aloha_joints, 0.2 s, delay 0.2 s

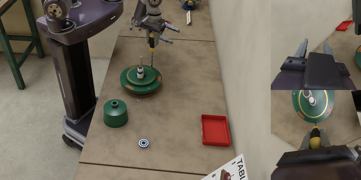R joints -34 27 22 88 1 42 -58, 414 48 223, 0 1 -100, -100 -2 0, 30. L joints -4 28 67 103 0 -104 -40, 463 165 214, 100 -6 -7, -9 -76 -64, 56. Torso joints 783. Base. Camera 1015 -925 944, -44 60 -67, 81 58 -1
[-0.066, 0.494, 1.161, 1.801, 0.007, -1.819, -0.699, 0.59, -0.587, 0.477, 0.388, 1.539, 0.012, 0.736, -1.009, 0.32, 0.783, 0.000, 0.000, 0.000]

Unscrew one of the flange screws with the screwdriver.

[-0.066, 0.495, 1.162, 1.801, 0.007, -1.819, -0.699, 0.59, -0.591, 0.473, 0.392, 1.541, 0.007, 0.729, -0.068, 0.22, 0.783, 0.000, 0.000, 0.000]
